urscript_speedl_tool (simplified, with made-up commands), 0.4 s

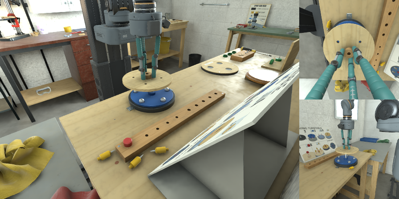R -14 234 541, 0 100 -1, 99 0 -12, 31. Base. Camera 1213, -1 54 84, 100 3 0

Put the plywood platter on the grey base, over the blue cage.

speedl(in_tool([0.026, 0.025, 0.024, 0.00, 0.00, 0.00]), a=5)
rq_move(208)
set_base([0.000, 0.000, 0.000])
